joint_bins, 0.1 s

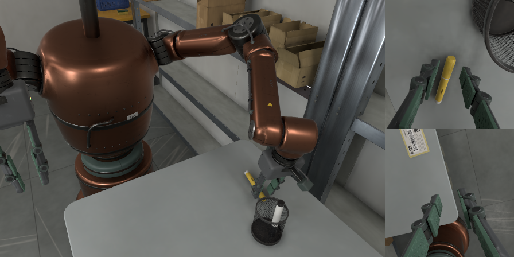R joints 148 77 -118 90 -59 86 -147, 621 -261 1012, 14 0 -99, 0 -100 0, 31. L joints 119 53 -113 73 126 -84 20, 722 287 773, -25 5 -97, -22 -98 0, 39. Torso joints 174. Camera 1111 -176 1412, -70 40 -59, 49 87 0

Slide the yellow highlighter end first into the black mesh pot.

128 128 128 128 128 128 128 57 127 128 128 128 128 128 128 12 128
